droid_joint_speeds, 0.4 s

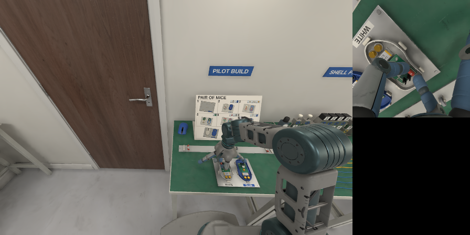R joints 98 -101 20 114 4 46 9, 390 -160 37, 0 -4 -100, 99 -14 0, 16, tips 0 -17 158, 121 0 141, 0 18 158, -122 0 140. Torso joints 526. Base. Camera 24 150 708, 76 -11 -64, -15 -99 0

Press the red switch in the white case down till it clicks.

[0.00, 0.00, -0.01, 0.00, 0.00, 0.01, 0.00, 0.91, 0.000, 0.003, 0.000, 0.005, 0.000, -0.005, 0.000, -0.008, -0.002, -0.005, 0.000, -0.005, 0.000, 0.000, 0.000, 0.000]
